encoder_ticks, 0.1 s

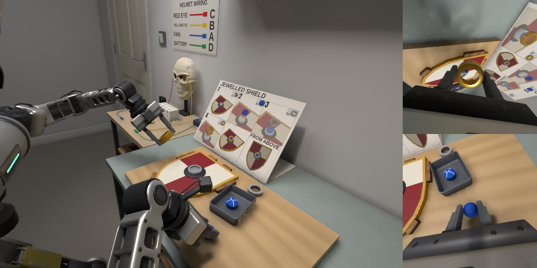R joints 53 48 -48 126 -137 87 49, 486 -168 50, 66 13 -74, 20 -98 0, 32. L joints 72 66 -56 120 -102 69 150, 483 209 116, 57 -36 -74, 82 24 51, 57. Torso joints 240. Base. Camera 315 -498 471, 36 83 -43, 92 -39 3
2646,2589,1498,3485,486,3037,2606,32,2862,2798,1409,3416,883,2830,3760,57,240,0,0,2048

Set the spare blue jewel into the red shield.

2703,2544,1502,3470,512,3096,2610,22,2862,2799,1409,3416,884,2829,3759,47,240,0,0,2048
